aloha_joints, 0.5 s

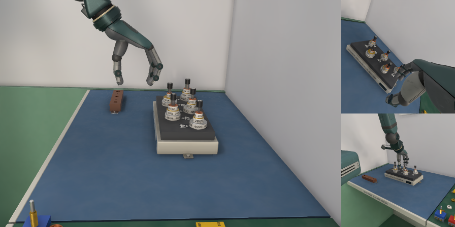R joints 16 41 122 -20 0, 551 -126 175, 1 0 -100, 96 -28 1, 55, tips 15 12 125, 24 81 125, 7 82 125. Torso joints 797. Camera 284 -807 356, 45 83 -34, 89 -46 5
[0.281, 0.722, 2.121, -0.352, 0.001, 0.57, 0.015, 0.012, 0.125, 0.024, 0.081, 0.125, 0.007, 0.082, 0.125, 0.797]

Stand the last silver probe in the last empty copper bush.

[0.303, 0.702, 2.192, -0.397, -0.002, 0.57, 0.015, 0.012, 0.125, 0.024, 0.081, 0.126, 0.007, 0.082, 0.125, 0.797]
